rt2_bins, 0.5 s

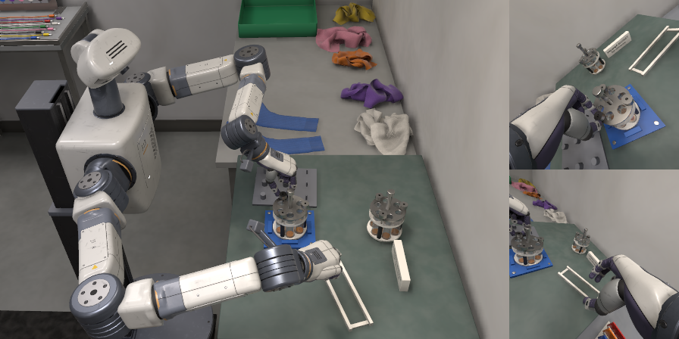R 559 -374 183, 0 31 -95, 82 54 18, 38, tips 14 20 125, 24 73 125, 6 73 125, -10 40 66, -22 39 60. L 490 -56 112, 1 0 -100, -100 -3 -1, 2, tips 15 -35 124, 17 -61 125, 6 -45 62, -10 -43 56, -22 -42 51. Camera 495 -1081 1069, -6 76 -65, 100 4 -4

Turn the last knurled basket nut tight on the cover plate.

0 128 128 128 128 128 128 153 128 128 128 128 128 128 128 128 128 128 128 128 128 128 128 128 128 128 128 128 128 236 126 154 138 125 103 139 128 128 128 128 128 128 128 128 128
